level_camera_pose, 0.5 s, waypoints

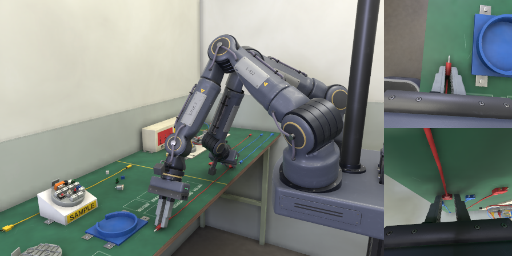R 159 468 1217, 38 64 67, -87 0 49, 23. L -92 468 770, -22 89 -39, -87 0 49, 10. Base. Camera 483, 0 24 97, 100 1 0
R540617554538564567413500549023 L477617443478589461413500549010 B500500500

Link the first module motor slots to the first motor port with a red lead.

R539613554538564566413500549000 L477613443478589461413500549000
